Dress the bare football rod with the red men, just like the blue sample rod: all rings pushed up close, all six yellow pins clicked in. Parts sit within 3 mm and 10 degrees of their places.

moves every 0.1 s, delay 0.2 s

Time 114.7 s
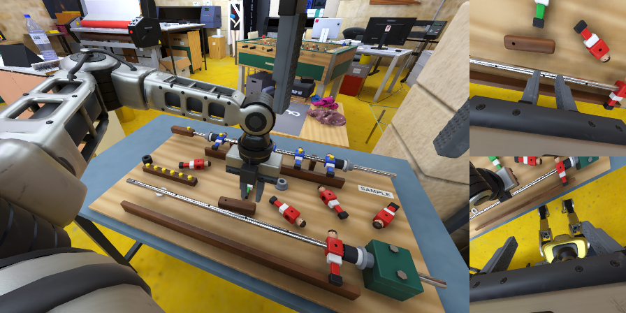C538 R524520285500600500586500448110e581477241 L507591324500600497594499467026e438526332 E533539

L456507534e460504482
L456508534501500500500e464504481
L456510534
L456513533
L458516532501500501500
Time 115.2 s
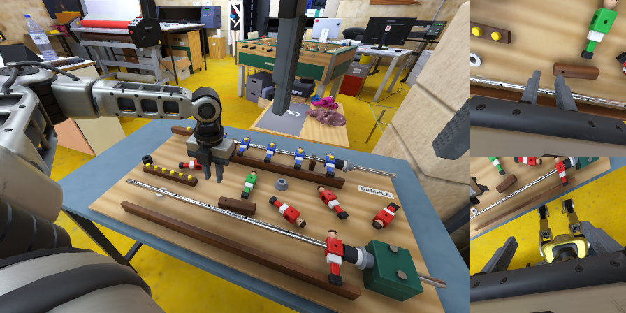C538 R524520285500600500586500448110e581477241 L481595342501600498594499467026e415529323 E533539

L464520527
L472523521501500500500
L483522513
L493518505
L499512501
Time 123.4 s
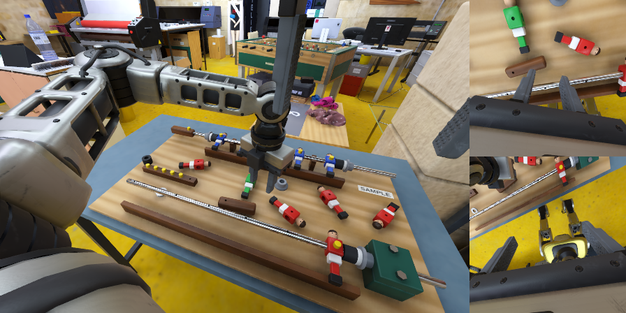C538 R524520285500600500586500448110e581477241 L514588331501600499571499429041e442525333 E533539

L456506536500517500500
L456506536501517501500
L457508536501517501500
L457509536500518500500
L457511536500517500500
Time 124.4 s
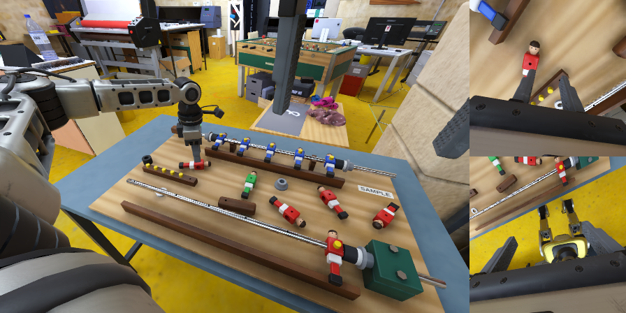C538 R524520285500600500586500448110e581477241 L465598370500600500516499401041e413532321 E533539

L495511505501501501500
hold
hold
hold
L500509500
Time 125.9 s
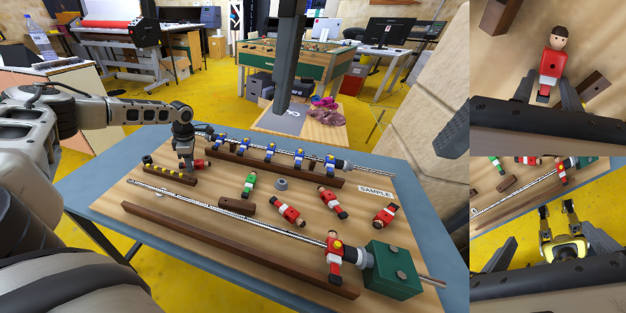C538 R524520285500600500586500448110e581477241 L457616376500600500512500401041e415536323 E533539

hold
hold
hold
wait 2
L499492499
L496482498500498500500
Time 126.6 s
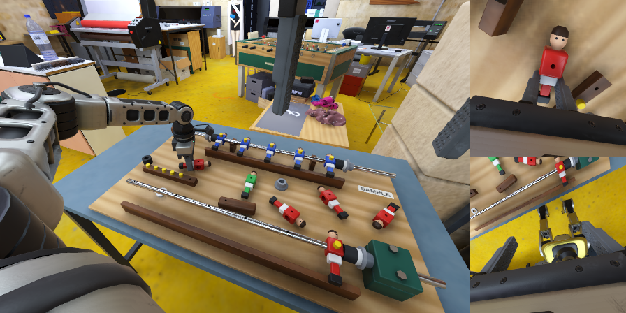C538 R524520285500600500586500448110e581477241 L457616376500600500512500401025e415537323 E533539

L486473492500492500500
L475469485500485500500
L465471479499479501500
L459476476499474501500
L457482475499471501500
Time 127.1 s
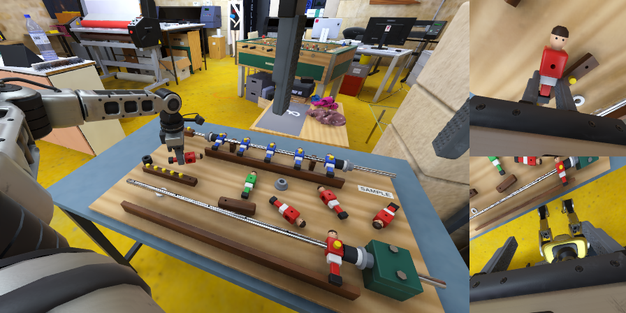C538 R524520285500600500586500448110e581477241 L449604371500600500527500404025e407534317 E533539

L455486473499471501500
L454490473499471501500
L454495473498471501500e478508461
L454500472498471501500e481508462
L456506473498473501500e484508462
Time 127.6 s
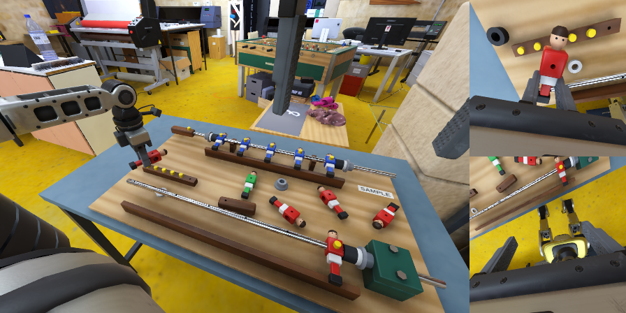C538 R524520285500600500586500448110e581477241 L424595356498600498574500432025e390535297 E533539

L462517477499479501500
L470527482499486501500
L483527490499493501500
L495521497500498500500
L500511500
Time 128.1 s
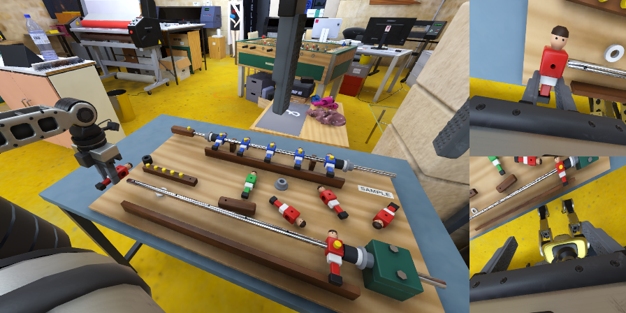C538 R524520285500600500586500448110e581477241 L404604343498600495594500466025e383538279 E533539

L500503501
hold
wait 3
L504499498498500500500
L509498496496500501500
L511499495497500501500
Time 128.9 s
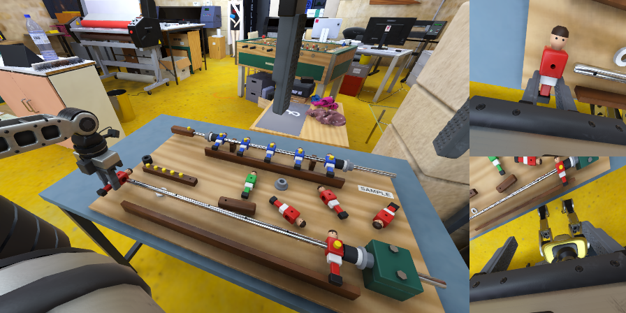C538 R524520285500600500586500448110e581477241 L404608343498600495594500467025e383538279 E533539

L513499495498500500500
L516500493
L522500491e500502500
L532500487e501502503
L540500484e502499507
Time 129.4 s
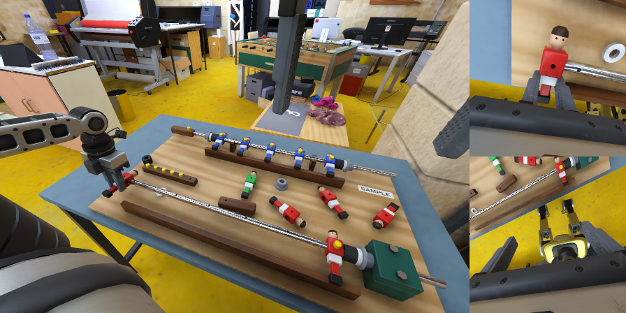C538 R524520285500600500586500448110e581477241 L411608341498600491594499467025e384537281 E533539

L544500482e504500511
L545500482
L546499482
L546500482
L545500482
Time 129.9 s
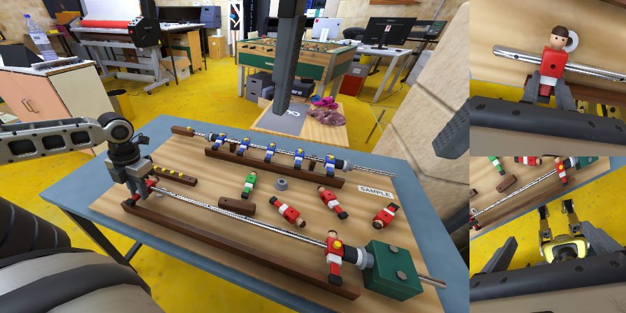C538 R524520285500600500586500448110e581477241 L432608333498600491594499467025e386537287 E533539

L545500482
L546500482
L546500481
L546499481
L546499481e536495537
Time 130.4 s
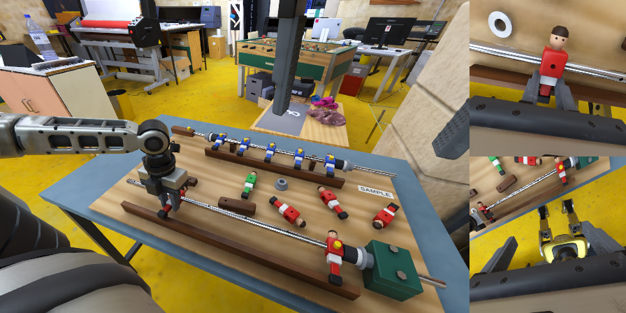C538 R524520285500600500586500448110e581477241 L457608324498600490594499467025e394535303 E533539

L546500481e541495536
L546500481e546496532
L546500482e549497529
L546499481
L547499481
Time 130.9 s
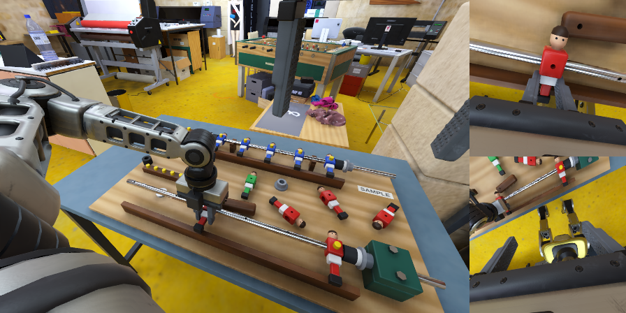C538 R524520285500600500586500448110e581477241 L483608316498600491594499467025e415533323 E533539

L547500481
L546499481500500499500
L546500482e553500506
L544500482501500499500
L539500484502500499500
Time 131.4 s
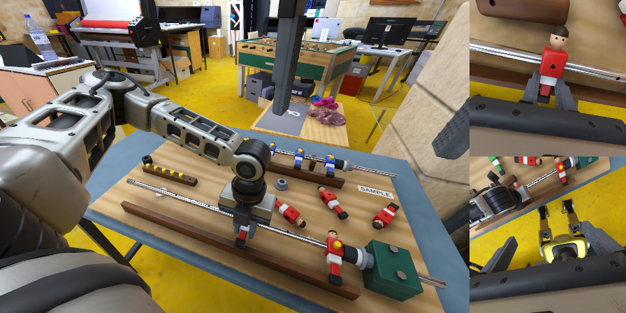C538 R524520285500600500586500448110e581477241 L508608307498600491594499467025e443533334 E533539

L529500488502500499500
L520500491
L513500494500499499500
L508500496
L505499497
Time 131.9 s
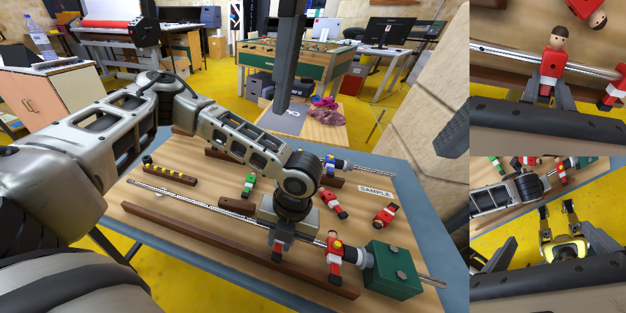C538 R524520285500600500586500448110e580477241 L526608300498600494594500467025e465534334 E533539

L503499497
hold
hold
hold
L500500500500500500500
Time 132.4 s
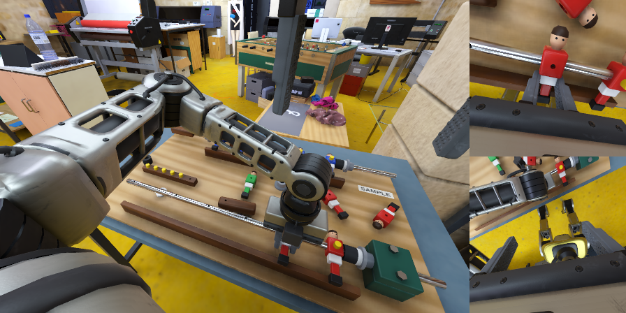C538 R524520285500600500586500448110e581477241 L529608300499600494595499468025e467534334 E533539

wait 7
L500500500500500500513
hold
hold
hold
hold
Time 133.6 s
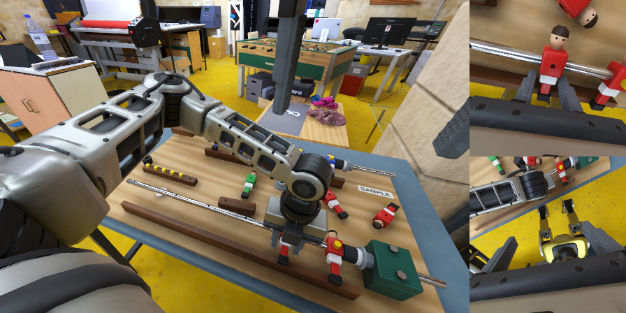C538 R524520285500600500586500448110e581477241 L529608300499600494595499467038e467534334 E533539

hold
L500491499
L500481499
L494471505
L486466512
L474472522
L463482530500501500488
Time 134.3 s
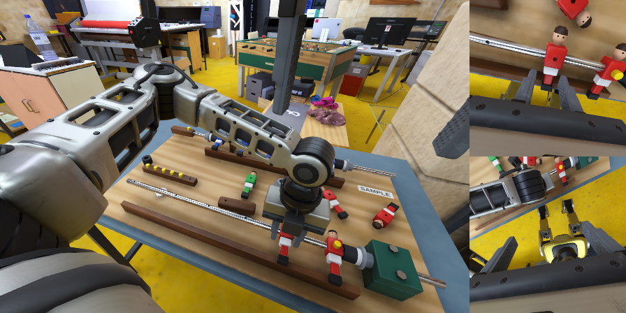C538 R524520285500600500586500448110e580477241 L527598301499600494595499467038e465530334 E533539

L458489534e443494497
L457494535501500500500e445495492
L457498535
L457500536501500500500
L457502536502500500500
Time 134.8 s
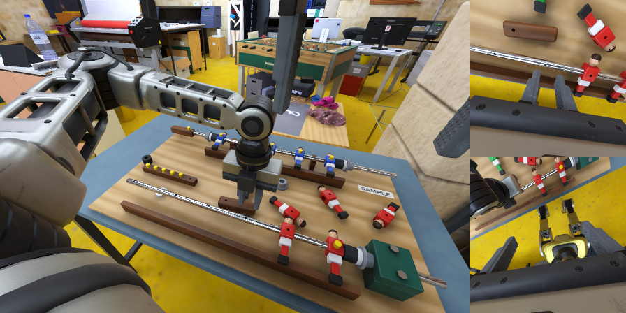C538 R524520285500600500586500448110e581477241 L506590318500600495594499467026e438525332 E533539

L457504536
L457505536
L457507536501500500500
L458509535502500500500e474504481
L458511535e479503483
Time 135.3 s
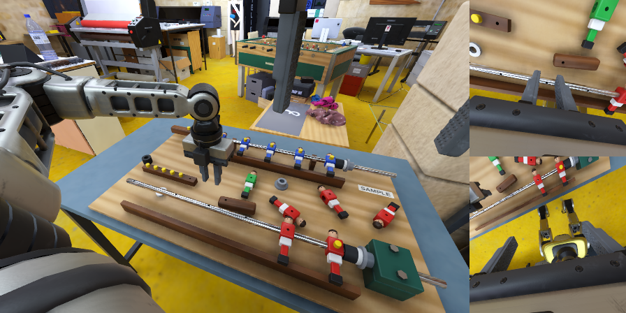C538 R524520285500600500586500448110e580477241 L481592337500600497594499467026e413529322 E533539

L459515535e483504486
L461518533501500500500
L467522527
L475524521
L486522512
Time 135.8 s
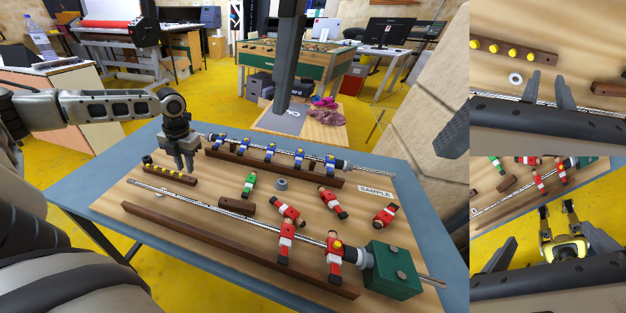C538 R524520285500600500586500448110e581477241 L458600355501600499594499467026e402533313 E533539

L495518505
L499512501
L500507500501500500500
L500505499
L500504499
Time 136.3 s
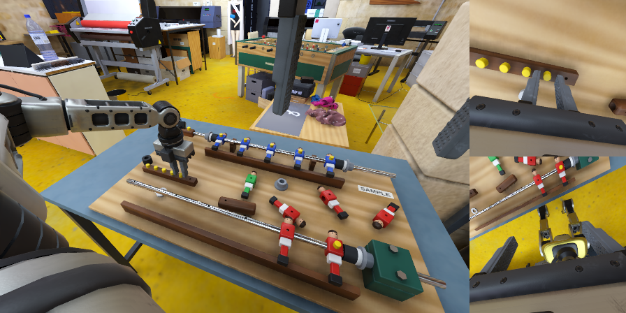C538 R524520285500600500586500448110e581477241 L452610360500600499594499467026e402534313 E533539

hold
hold
hold
L500499500500500500474
hold
L501500500
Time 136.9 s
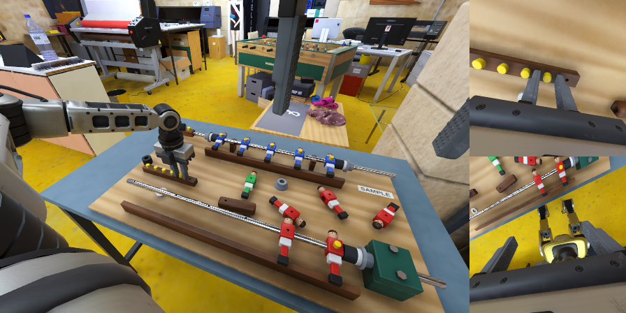C538 R524520285500600500586500448110e581477241 L452611359500600500594500467026e402535313 E533539

hold
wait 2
L501495500
L501489500
L501485500
L502482499
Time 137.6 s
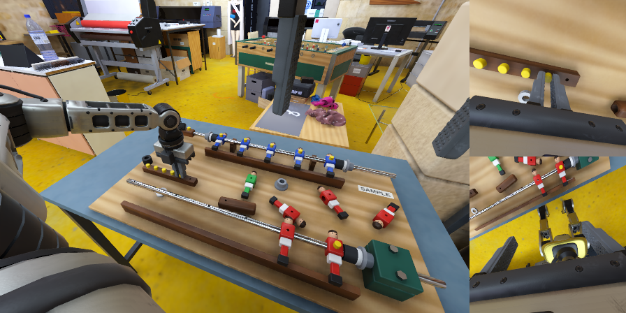C538 R524520285500600500586500448110e581477241 L452611360500600500594500467011e402535312 E533539

L510474493
L519468486
L531471478
L540476472
L543481469e519490515
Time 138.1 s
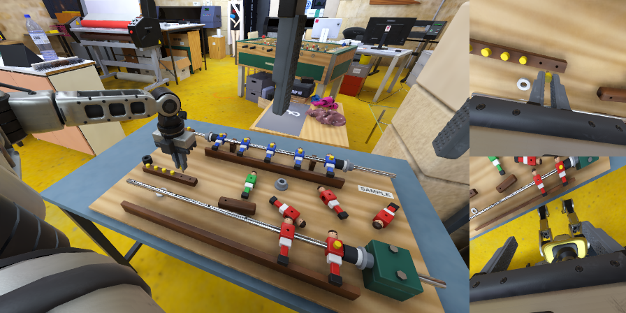C538 R524520285500600500586500448110e581477241 L457598357500600500594500467011e401533312 E533539

L545485468
L546488468
L546491467
L546492467
L546494467e542488519
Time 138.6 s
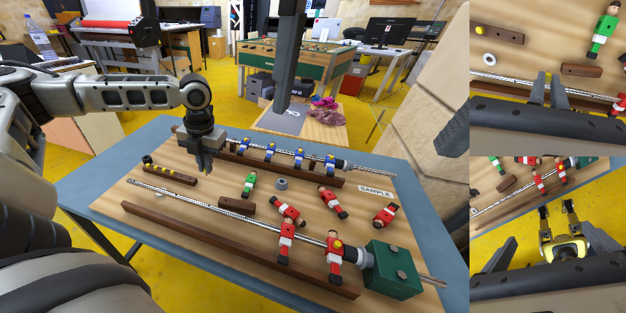C538 R524520285500600500586500448110e580477241 L481588340500600500594500467011e412528321 E533539

L547496467
L547498468
L547501468
L546504468
L545509468
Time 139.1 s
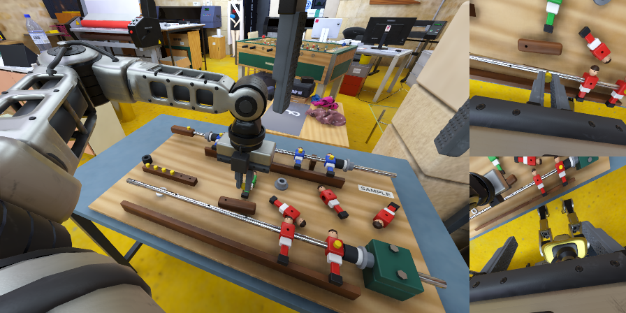C538 R524520285500600500586500448110e580477241 L507585323500600500594500467011e436523332 E533539

L541514471e550503500
L528518480e536505498
L515518490
L506512496
hold
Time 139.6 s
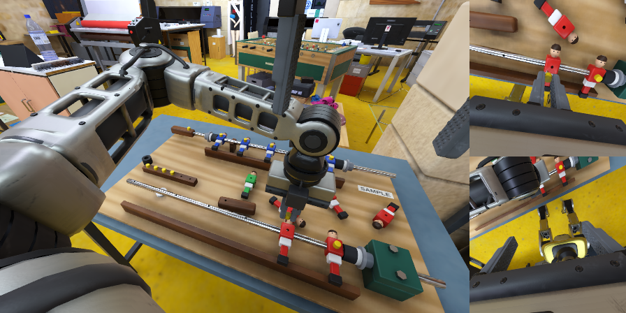C538 R524520285500600500586500448110e580477242 L530591308500600500594500467011e463525334 E533539

hold
hold
hold
L499504501
L499509502
L499512501
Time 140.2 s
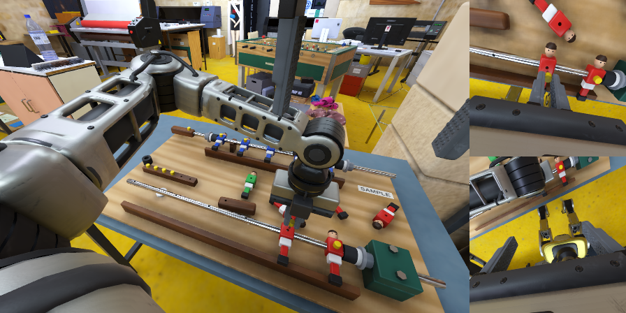C538 R524520285500600500586500448110e581477241 L531594307500600500594499467011e466526334 E533539

L500513500
L500514500
L499514500
L499514500
L499515500
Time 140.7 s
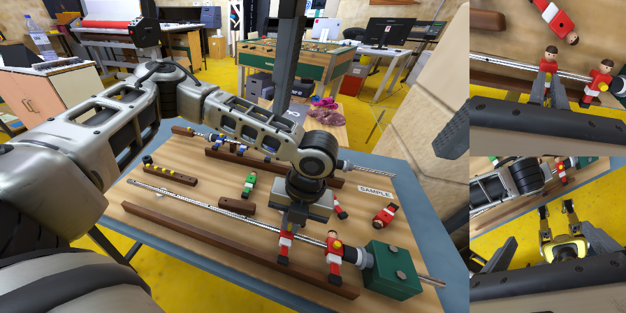C538 R524520285500600500586500448110e581477242 L531600307501600500594499467011e466530334 E533539

L499515500
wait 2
L499506500
L499502500
L499500500
L499499500500500500513
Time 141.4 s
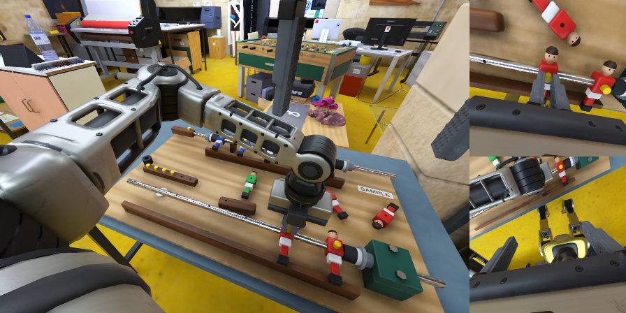C538 R524520285500600500586500448110e581478242 L532602307501600500594499467011e466531334 E533539

hold
hold
L501499500
hold
hold
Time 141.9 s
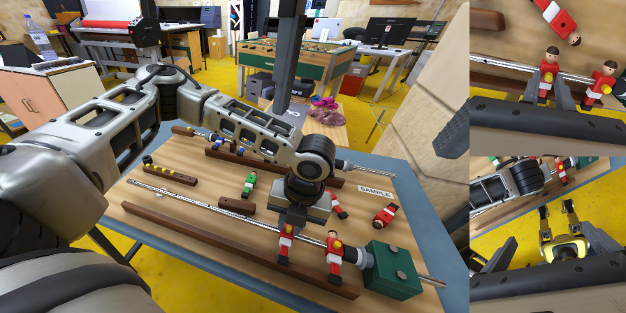C538 R524520285500600500586500448110e581477241 L531602307501600500594499467024e466531334 E533539

hold
L500491501500502500500
L500483503500505500500
L501485509500517500500e496491500
L502491515500529501500e497493500
L502497517500535501500e498498500
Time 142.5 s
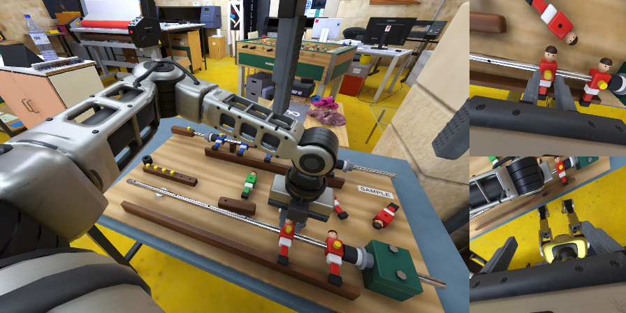C538 R524520285500600500586500448110e581477241 L531598307501600500593499464024e465529334 E533539

L502501515500537500517e498501500
L502502514500537500500
L502502515500537500500
L502504515500537500500
L502505514500537500500
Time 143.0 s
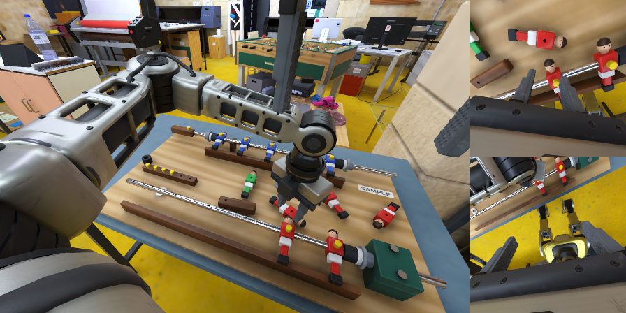C538 R524520285500600500586500448110e580477241 L532595316500600499553499415041e464527334 E533539

L502506513500537500500e501501500
L502506514501537500500
L502506513501537500500
L501508512500537500500
L502509512500537500500
